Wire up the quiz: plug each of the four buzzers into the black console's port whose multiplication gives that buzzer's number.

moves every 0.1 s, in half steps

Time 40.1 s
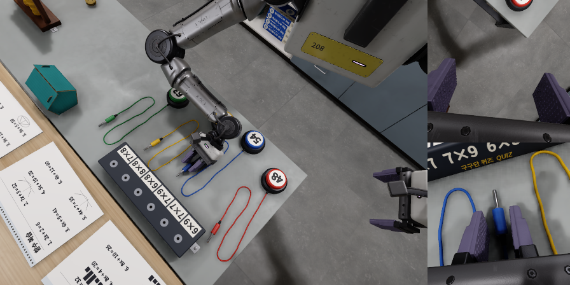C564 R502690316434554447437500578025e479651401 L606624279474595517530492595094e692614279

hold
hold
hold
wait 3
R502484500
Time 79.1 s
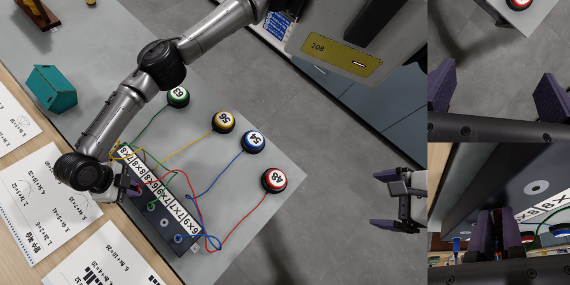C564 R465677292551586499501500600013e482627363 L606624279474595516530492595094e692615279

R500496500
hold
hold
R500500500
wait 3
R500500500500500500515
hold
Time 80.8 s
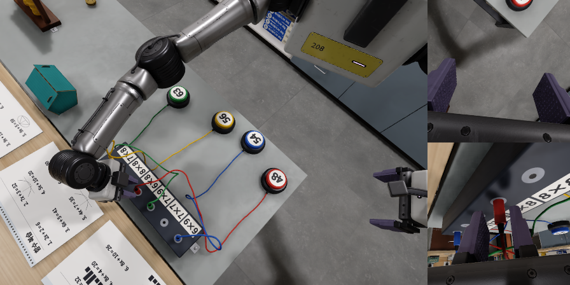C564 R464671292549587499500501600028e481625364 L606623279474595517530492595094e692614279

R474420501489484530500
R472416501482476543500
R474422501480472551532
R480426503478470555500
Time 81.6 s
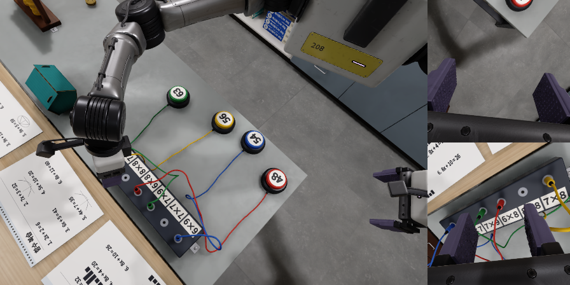C564 R457640295482596477455513588060e468614384 L606623279474595517530492595094e692614279

R515440529476470555500
R524446535478472553500
R532456539482474547500
R536468538484478539500
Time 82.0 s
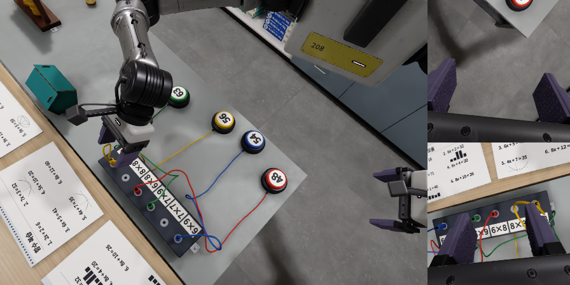C564 R462629303456579457435505576060e463611398 L606624279474595517530492595094e692614279

R535480534489484528500e492486546
R525488525493490518500
R515492515496494508500
hold
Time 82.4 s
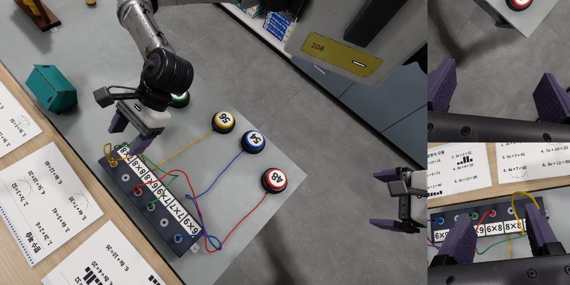C564 R467627307450571450429501571060e462609406 L606624279474595517530492595094e692614279

R502500500500500500500
hold
R500500500
hold
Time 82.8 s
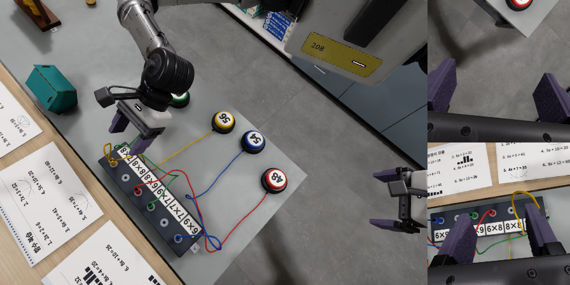C564 R467627307450571450430501571060e462609406 L606624279474595517530492595094e692614279

hold
hold
hold
hold
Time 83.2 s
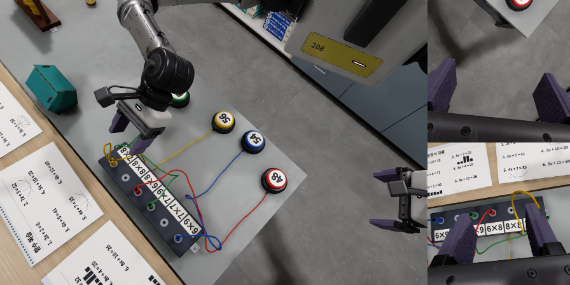C564 R467627307450571450430501571060e462609406 L606624279474595517530492595094e692614279

hold
hold
hold
hold
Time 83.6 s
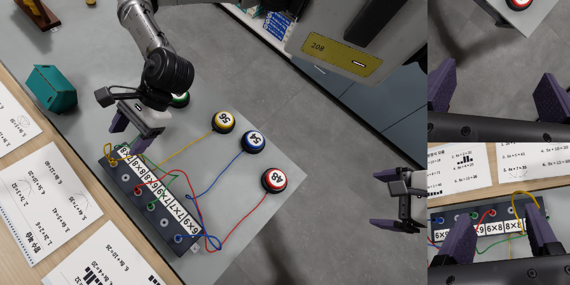C564 R467627307450571450430501571060e462609406 L606624279474595517530492595094e692614279

done
